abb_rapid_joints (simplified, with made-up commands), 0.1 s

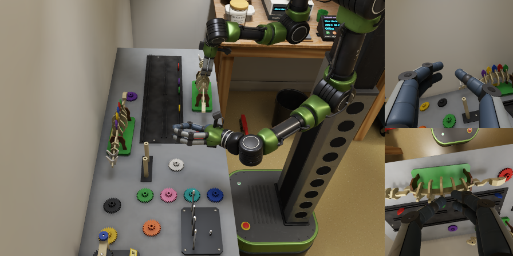R joints -19 -10 114 -37 -109 -77, 399 -171 1016, 12 7 -99, 4 100 7, 9, tips 0 -13 145, 12 12 146, -12 13 146. L joints 31 -17 100 85 -71 -25, 524 281 1128, 99 -5 12, -1 -94 -34, 22, tips 0 20 145, 12 -19 147, -12 -19 147. Torso joints 830. Base. Camera 546 1059 1945, -6 -69 -72, -100 4 5
T_ROB_R: MoveAbsJ [-19.2,-9.8,113.8,-37.4,-108.9,-76.9], v10, fine, tool0;
T_ROB_R: g_MoveTo 8.9;
T_ROB_R: Set_thumb [0.0,-13.4,144.8];
T_ROB_R: Set_index [11.5,12.5,146.5];
T_ROB_R: Set_middle [-11.5,12.9,146.3];
T_ROB_L: MoveAbsJ [31.5,-16.9,100.2,84.7,-71.4,-24.7], v10, fine, tool0;
T_ROB_L: g_MoveTo 22.0;
T_ROB_L: Set_thumb [0.0,20.2,145.2];
T_ROB_L: Set_index [11.5,-18.6,147.0];
T_ROB_L: Set_middle [-11.5,-19.2,146.6];
Set_torso [830.2];
Set_base [0.0,0.0,0.0];

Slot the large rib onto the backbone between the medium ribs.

T_ROB_R: MoveAbsJ [-18.8,-10.0,112.7,-36.7,-107.8,-76.5], v50, fine, tool0;
T_ROB_R: g_MoveTo 21.8;
T_ROB_R: Set_thumb [0.0,-25.3,149.8];
T_ROB_R: Set_index [11.5,12.6,146.4];
T_ROB_R: Set_middle [-11.5,13.0,146.1];
T_ROB_L: MoveAbsJ [31.3,-16.9,100.2,84.6,-71.2,-24.5], v10, fine, tool0;
T_ROB_L: g_MoveTo 21.8;
T_ROB_L: Set_thumb [0.0,20.3,145.2];
T_ROB_L: Set_index [11.5,-18.5,147.1];
T_ROB_L: Set_middle [-11.5,-19.3,146.5];
Set_base [0.0,-0.3,0.0];
